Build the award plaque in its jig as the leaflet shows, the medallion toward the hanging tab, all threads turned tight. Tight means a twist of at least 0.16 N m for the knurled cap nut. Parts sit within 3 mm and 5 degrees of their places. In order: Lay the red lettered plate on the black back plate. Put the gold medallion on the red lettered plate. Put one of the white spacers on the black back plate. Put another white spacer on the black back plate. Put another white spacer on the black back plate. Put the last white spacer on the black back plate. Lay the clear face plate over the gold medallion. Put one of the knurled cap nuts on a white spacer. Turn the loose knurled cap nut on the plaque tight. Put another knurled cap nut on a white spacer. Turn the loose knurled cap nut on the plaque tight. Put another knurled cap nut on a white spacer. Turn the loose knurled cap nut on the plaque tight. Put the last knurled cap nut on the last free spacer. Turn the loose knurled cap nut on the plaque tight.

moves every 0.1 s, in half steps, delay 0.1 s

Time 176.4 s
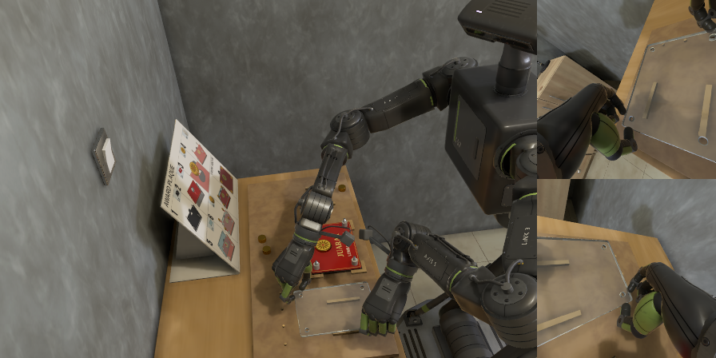C537 R492737452498600500431499428010t516531606i517568609m506544563r490541557l479541552e535680542 L534737424500600499568501573012t516473607i517435608m506456574r490460567l478461560e580666376

R527484532498518499500m500501499 L483478520499520502500e496484501
R531490541498522499500r500501499l500501499e493494540 L479486525499526502500t508492497e497490501
R535496547498526499500 L476492528501530503500t508492496e497494501
R538496550498530499500t503504498i502491496r500501499 L476492530501534503500t508491496
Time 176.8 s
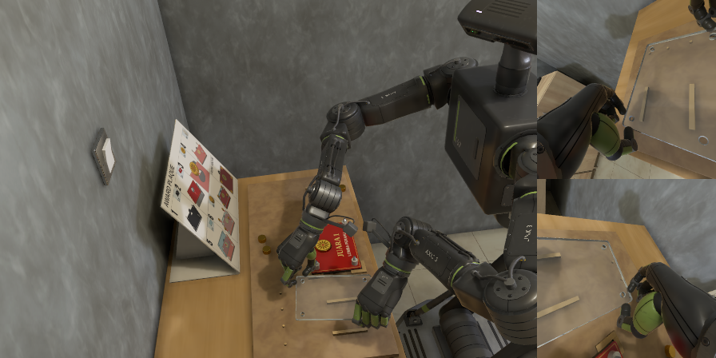C537 R495735462498600499419498442010t516531606i517568609m506545563r490542556l478542551e534678552 L531735427500600498580501559012t516473607i518435608m506456574r490460567l478461560e580664376

R540498551499530497500t503505498r500501499 L475492532501534503500
R541498549501530498500i502490496 L474494536501534503500
R541498547500530500500 L471492537501534503500t508492496
R542498545498530499500t503506498 L472492539501534503500t509492496
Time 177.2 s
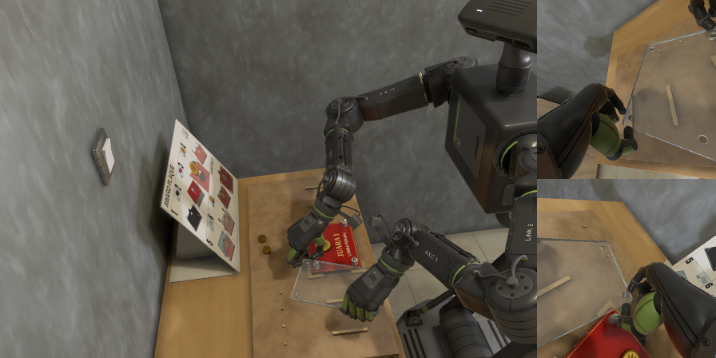C537 R501736476498600500406498465010t516531605i517568609m506545563r490543556l478542551e535681562 L527735433499600499593501537012t516472607i517435608m506456574r490460567l478461560e581663376

R542498545498530499500 L471492543501536503500
R543498543500530500500e503506516 L471492545501536503500t509492497
R543498541501530498500 L472492548502536501500e474488515
R543496537501530498500 L473492550502534501500
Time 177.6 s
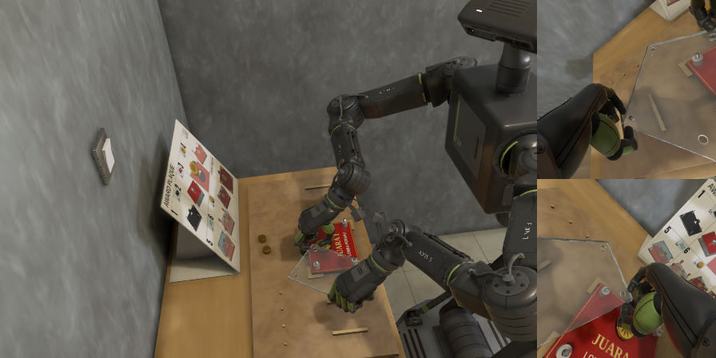C537 R507736488498600500401498489010t516532605i517568609m506545563r490543556l478542551e536683568 L521735439499600499599501512011t517472607i517435608m506456574r490460567l478461560e578662377

R541496536500532500500 L472492554501534503500t509492497
R539498534498530499500 L474494555501534503500
R540498532498530499500 L473492557502536501500
R540496532500530500500t503504498i502491496 L474492561502536501500i501504499
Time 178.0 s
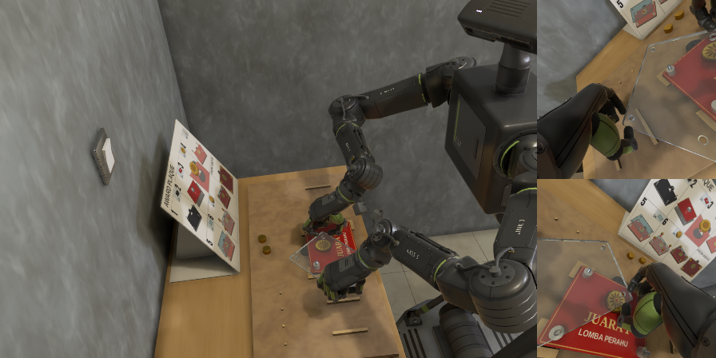C537 R514736499498600500401498515010t516532605i517568609m506545563r490543556l478542551e538686572 L515735448499600499599501487011t517472607i517435608m506456574r490460567l478461560e573661380

R537496529500530500500 L476492562502536501500t510492497
R538498527500532500500e500506494 L477492564502536501500e459486531
R536498526500532500500e496494492 L478494567504534501500e457486534
R532496523500530500500t502505498i502489495e491482489 L480496569504534501500i500504499e456488538
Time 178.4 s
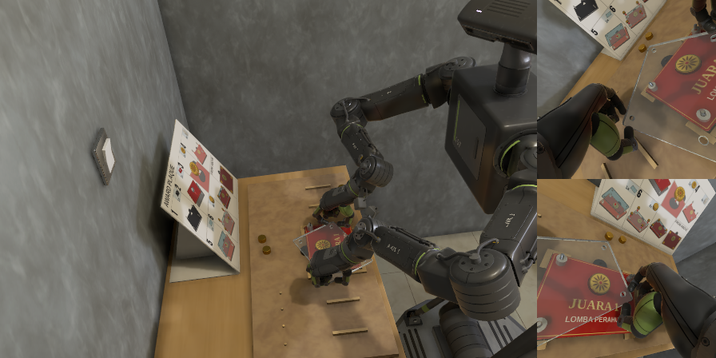C537 R521736507498600501408498540010t516532605i517569609m506545563r490543556l478542551e539688573 L509735458499600500592501462012t517473607i518435608m506456574r490460567l478461560e566659385

R531498521498530499500e485466489 L482496570502534501500
R530498518498528499500e482456486 L484498568502534501500
R524498516500526500500e482454484 L488496563502530501500
R520498511500522500500e485460482 L492496556502524501500
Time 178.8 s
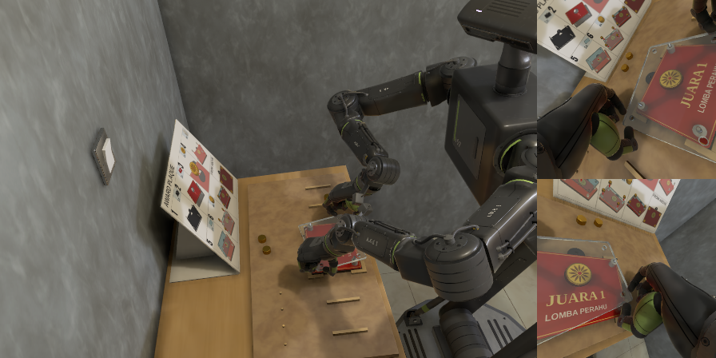C537 R527737514498600502420497560010t515532605i517569609m506545563r490543556l478542551e536680572 L504735468499600500581501441011t517473607i517436608m506456574r490460567l478461560e558656393

R513496504500516500500e490474486 L495496547502518501500
R509496499500510500500e494486487 L501498536502514501500i501503498
R504496495500504500500e495488490 L505496529
hold
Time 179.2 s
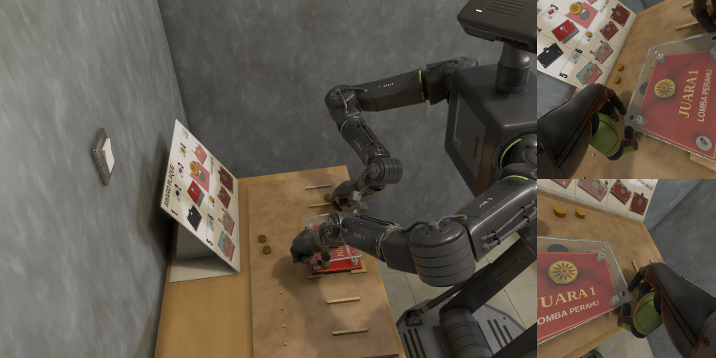C537 R530737517498600502426497568010t516532605i517569609m506545563r490543556l478542551e535677571 L502736473498600501574502433011t517473607i518436608m506456574r490460567l478461560e555654397

hold
Li500503498
hold
R500496487497500501500 L510498516502502501500
R501500485499502502500e495496482 L507500517502506501500
R501504485499502502500e493486477 L507502517502506501500
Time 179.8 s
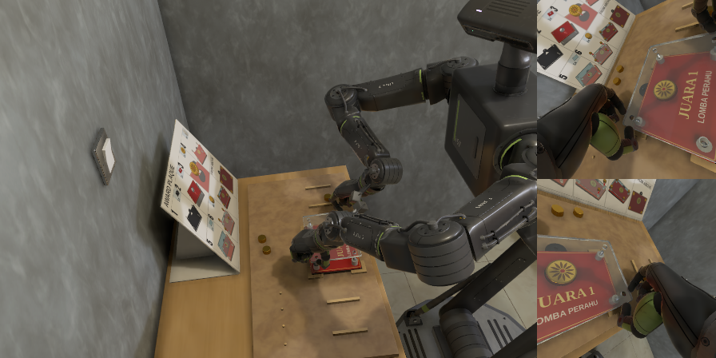C537 R530737517498600502427497569010t516532605i517569609m506545563r490543556l478542551e535676570 L502736473498600501574502432011t517472607i518436608m506456574r490460567l478461560e555654397

R500504487e494484481 L509502518t510491497
R497502489e495484484 L512506516
R497504489e495488488 L512506516
R497504489e496488486 L510506516
